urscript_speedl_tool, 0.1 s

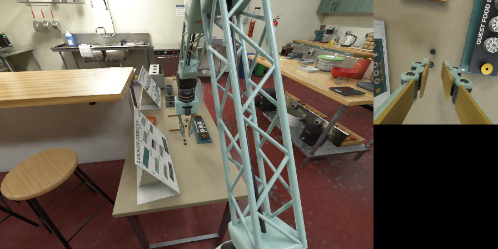R -1 595 732, 1 100 2, 99 -1 16, 26. Base. Head -31 36. Camera 680, 0 59 81, 100 0 0

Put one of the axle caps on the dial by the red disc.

speedl(in_tool([-0.013, -0.014, 0.109, 0.00, 0.00, 0.00]), a=5)
rq_move(218)
set_base([0.000, 0.000, 0.00])
set_head([0.00, 0.00])
